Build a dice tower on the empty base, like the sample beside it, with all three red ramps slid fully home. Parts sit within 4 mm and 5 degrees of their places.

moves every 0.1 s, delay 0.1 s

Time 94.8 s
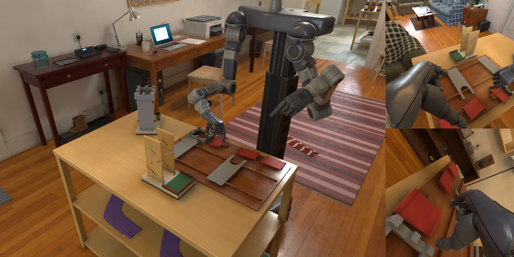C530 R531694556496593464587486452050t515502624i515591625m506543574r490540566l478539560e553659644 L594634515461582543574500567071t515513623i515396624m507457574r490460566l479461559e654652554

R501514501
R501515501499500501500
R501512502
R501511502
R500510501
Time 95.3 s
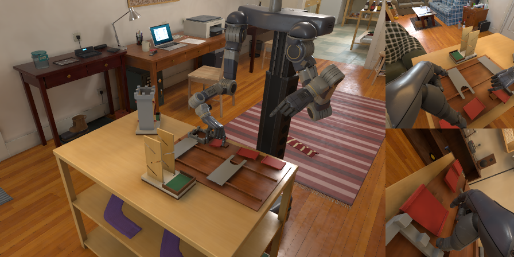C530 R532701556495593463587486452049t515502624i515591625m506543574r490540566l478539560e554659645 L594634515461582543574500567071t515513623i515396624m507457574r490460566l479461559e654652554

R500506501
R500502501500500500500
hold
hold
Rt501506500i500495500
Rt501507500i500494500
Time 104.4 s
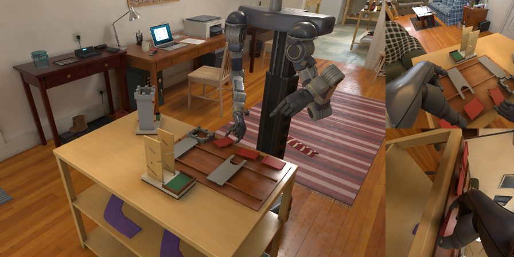C530 R555702569443574464553500415041t515506625i515581626m506543573r490540565l478539559e574658685 L594634515461582543574500567071t515513623i515396624m507457574r490460566l479461559e654652554

Rm500500497r500500497l501501497
Rt501524497i502478496m500500497r500500497
Rm500500497l500500498
Rm500500497r500500497l500500498
R500498501
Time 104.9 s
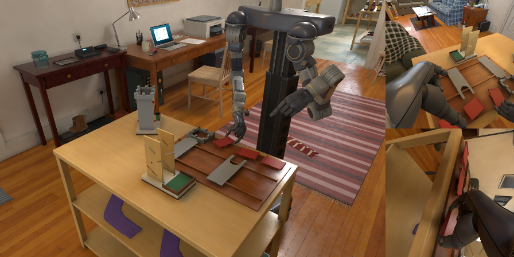C530 R555702569443574464553500415039t515508624i515581625m506543568r490540561l479540555e574658685 L594634515461582543574500567071t515513623i515396624m507457574r490460566l479461559e654652554

R500489501t502523498m500500497r500501497l500501498
R500478501
R501469502m500500497l500501498
R501464501m500501498r500501499
R500466501
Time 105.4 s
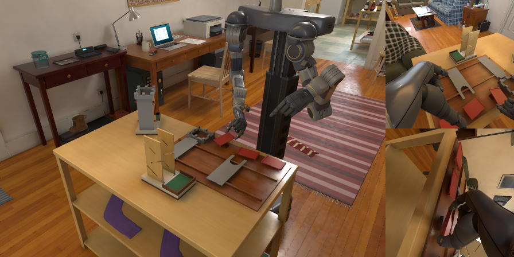C530 R555692569443574464553500415039t515508624i516581625m506544564r490541557l478541552e573658685 L594634515461582543574500567071t515513623i515396624m507457574r490460566l479461559e654652554

R500472501
R500484501m500501499r499501499
R500494501
hold
hold
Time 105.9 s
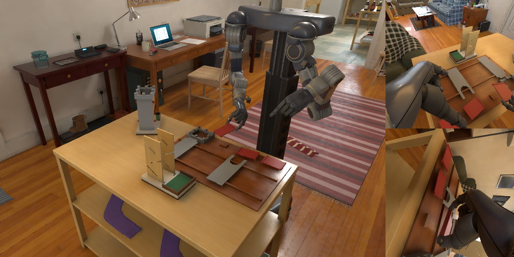C530 R555682569443574464553500415040t515508624i516581625m506545562r490542556l478541551e572658684 L594634515461582543574500567071t515513623i515396624m507457574r490460566l479461559e654652554

B500500501
B500500508
B500500521
B499499536
B499499549
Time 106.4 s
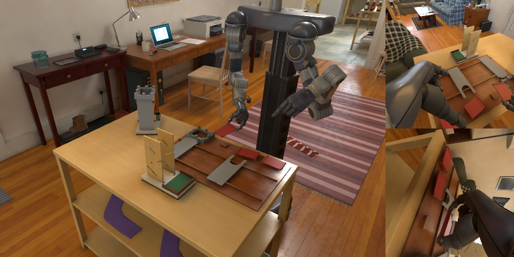C530 R557682567444574462557500418040t515508624i516581625m506545562r490542556l478541551e569658681 L599634514460582541571500570071t515513623i515396624m507457574r490460566l479461559e659652557

B499499559
B499499566
B498498571
B498498572
B499499569
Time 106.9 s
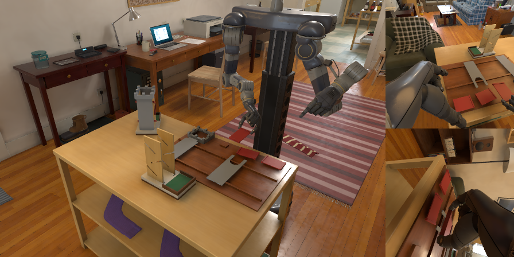C530 R575682557455574450575500434040t515508624i516581625m506545562r490542556l478541551e559658670 L628634516451582530552500585071t515513623i515396624m507457574r490460566l479461559e676652572

B499499563
B499499555
B499499544
B500500531
B500500516
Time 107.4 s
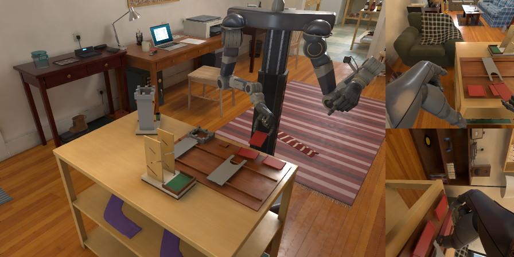C530 R592682552467574441587500451040t515508624i516581625m506545562r490542556l478541551e552658660 L652634523446582519533500594071t515513623i515396624m507457574r490460566l479461559e687652586

hold
R499500501
hold
hold
hold
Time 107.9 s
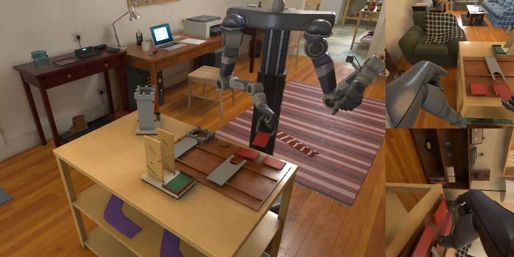C530 R593682552468574441588500452040t515508624i516581625m506545562r490542556l478541551e552658660 L654634523445582518531500595071t515513623i515396624m507457574r490460566l479461559e687652587

R485493501501500502500
R469487501501500504500
R458483500502500505500
R453481500502499506500
R452479500502499506500
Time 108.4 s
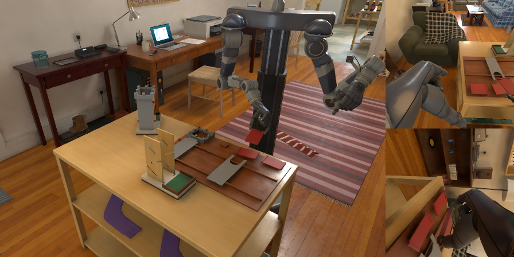C530 R579677551463573442588506453040t515508624i516581625m506545562r490542556l478541551e554658661 L654634523445582518532500595071t515513623i515396624m507457574r490460566l479461559e687652587

R452480500503500506500
R451480500503500507500
R451479500502500507500
R451479500502500507500
R451480500502500507500
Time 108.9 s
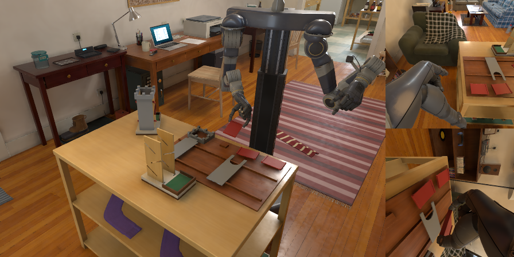C530 R552665551455571445587519454040t515508624i516581625m506545562r490542556l478541551e557660652 L654634523445582518531500595071t515513623i515396624m507457574r490460566l479461559e687652587

R451480500502500506500
R452480500503500506500
R452480500503500507500
R452480500503500507500
R451480501503500506500
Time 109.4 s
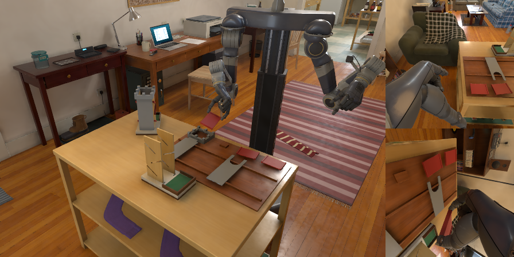C530 R525654550448567448584531456040t515508624i516581625m506545562r490542556l478541551e554662631 L654634523445582518531500595071t515513623i515396624m507457574r490460566l479461559e687652587

R451480501502500506500
R452480500502500507500
R452480500502500507500
R451482497502500506500
R450486493502500505500
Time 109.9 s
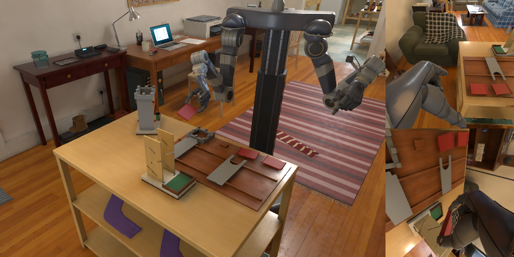C530 R496643549440562450580544458040t515508624i516581625m506545562r490542556l478541551e541656611 L654634523445582518531500595071t515513623i515396624m507457574r490460566l479461559e687652587

R451492488502500505500
R453497483501500504500
R455503477
R457508473500500501500
R459511470
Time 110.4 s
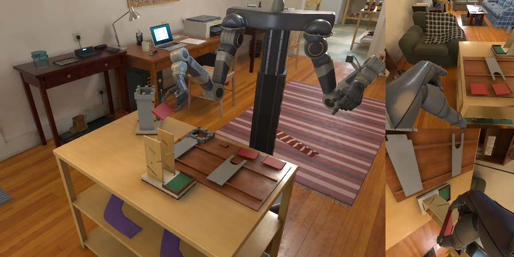C530 R472642540437561451578548460040t515508624i516581625m506545562r490542556l478541551e527646601 L654634523445582518531500595071t515513623i515396624m507457574r490460566l479461559e687652587

R461512469
R467513469
R475513470e489482486
R489513474
R502511479
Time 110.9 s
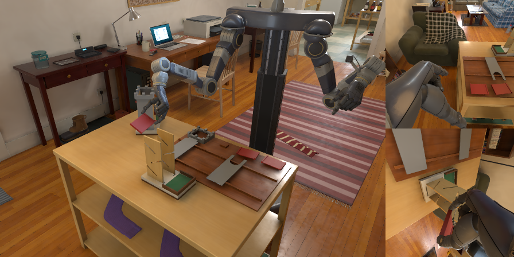C530 R454649523437561451578549460040t515508624i516581625m506545562r490542556l478541551e519636594 L654634523445582518531500595071t515513623i515396624m507457574r490460566l479461559e687652587

R506507488
hold
hold
hold
R501501500500499500500
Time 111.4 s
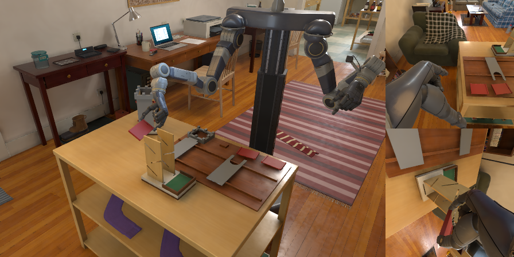C530 R455651518437560451577549460040t515508624i516581625m506545562r490542556l478541551e520636593 L654634523445582518531500595071t515513623i515396624m507457574r490460566l479461559e687652587

R503502498501499499500
R505503497
R506503497
R505503497
R505502498
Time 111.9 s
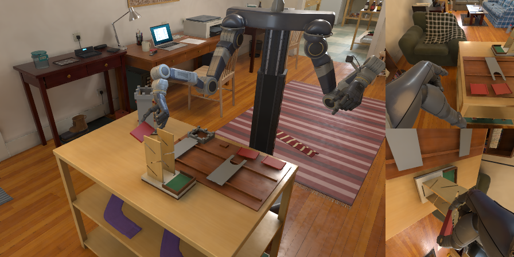C530 R457653516438561451578549461040t515508624i516581625m506545562r490542556l478541551e521637593 L654634523445582518531500595071t515513623i515396624m507457574r490460566l479461559e687652587

R505502501
R504500503
R503500503
R503500502499501501500
R504501501499503501500
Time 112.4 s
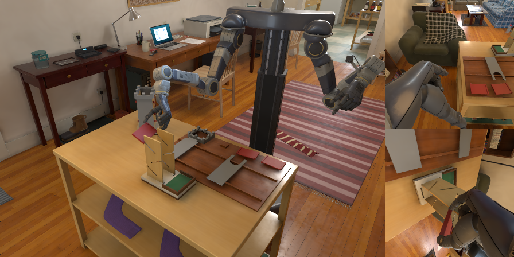C530 R460654517437561451578549460040t515508624i516581625m506545562r490542556l478541551e523638594 L654634523445582518531500595071t515513623i515396624m507457574r490460566l479461559e687652587

R504502500498504501500
R505502499498505502500
R506503499498505502500
R507503498497505502500
R508504497497505502500
